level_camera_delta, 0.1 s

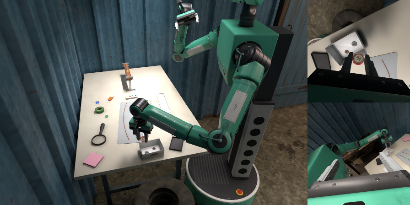R 189 297 1254, -5 28 -96, -93 34 15, 110. L -70 750 803, 2 100 8, -93 -1 36, 31. Camera 851, -1 55 84, 100 2 0

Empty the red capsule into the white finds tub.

R500500500 L514499501514489496490
